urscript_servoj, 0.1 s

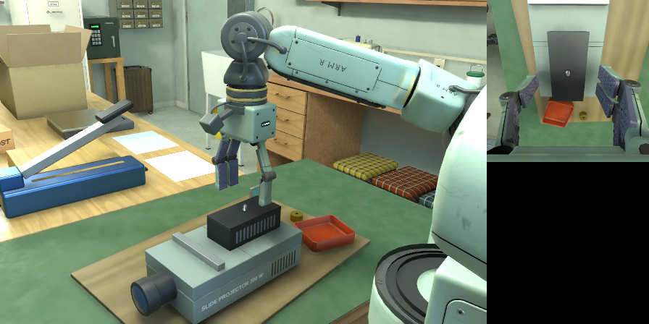R joints 84 113 -66 106 -61 105 -54, 603 -177 167, 0 0 -100, 99 -10 0, 80. Torso joints 584. Base. Camera 173 327 471, 61 -71 -36, -75 -66 2
servoj([1.4695, 1.9648, -1.1536, 1.8433, -1.0641, 1.8351, -0.9439])
rq_move(84)
set_torso([0.584])
set_base([0.000, 0.000, 0.0000])

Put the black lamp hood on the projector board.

servoj([1.4749, 1.9423, -1.1747, 1.8740, -1.0851, 1.8115, -0.9372])
